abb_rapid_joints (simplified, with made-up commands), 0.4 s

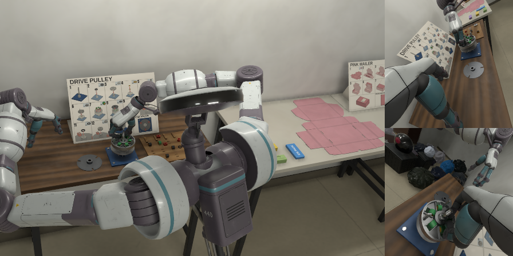R joints 123 50 -107 107 106 -40 -37, 697 -94 95, 12 2 -99, 13 99 3, 0, tips 24 42 133, 27 71 136, 9 54 84. L joints 87 43 -43 88 90 -84 -42, 784 217 152, 0 0 -100, -23 97 0, 119, tips 22 14 152, 30 -129 154, 5 -130 155. Torso joints 423. Camera -622 759 1326, 58 -57 -59, -62 -77 13
T_ROB_R: MoveAbsJ [122.7,49.6,-106.6,106.6,106.1,-39.8,-37.4], v10, fine, tool0;
T_ROB_R: g_MoveTo 0.2;
T_ROB_R: Set_thumb [24.3,42.1,133.4];
T_ROB_R: Set_index [27.4,70.7,135.7];
T_ROB_R: Set_middle [8.9,54.5,83.8];
T_ROB_L: MoveAbsJ [86.7,42.8,-43.5,87.7,90.3,-84.0,-42.5], v10, fine, tool0;
T_ROB_L: g_MoveTo 119.0;
T_ROB_L: Set_thumb [21.9,13.9,151.6];
T_ROB_L: Set_index [30.4,-129.5,153.7];
T_ROB_L: Set_middle [5.3,-130.2,154.8];
Set_torso [423.0];

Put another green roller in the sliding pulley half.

T_ROB_R: MoveAbsJ [124.8,50.3,-109.3,109.1,98.2,-36.5,-24.3], v30, fine, tool0;
T_ROB_R: g_MoveTo 0.0;
T_ROB_R: Set_thumb [24.9,44.8,132.4];
T_ROB_R: Set_index [28.0,68.6,134.5];
T_ROB_R: Set_middle [8.9,54.3,83.2];
T_ROB_L: g_MoveTo 118.6;
T_ROB_L: Set_thumb [21.8,14.1,151.8];
T_ROB_L: Set_index [30.3,-129.1,153.7];
T_ROB_L: Set_middle [5.3,-130.0,154.7];
